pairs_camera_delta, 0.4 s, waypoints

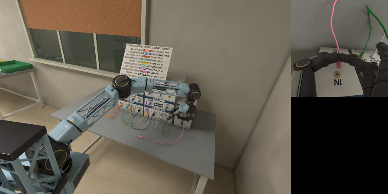R 287 172 1120, -10 75 65, -95 -27 17, 0, tips 0 -13 158, 30 102 173, 0 7 160, -30 102 172. Base. Camera 774, 4 -89 -45

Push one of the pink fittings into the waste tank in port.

position x=+2 y=-1 z=+3 rotation rx=+0.1 ry=+0.1 rz=+0.0 thumb thumb_x=+0 thumb_y=+9 thumb_z=-5 index index_x=+0 index_y=-9 index_z=+4 middle middle_x=+0 middle_y=-14 middle_z=-8 ring ring_x=+0 ring_y=-8 ring_z=+4 | base forward=+0 left=+0 turn_left=+0.0
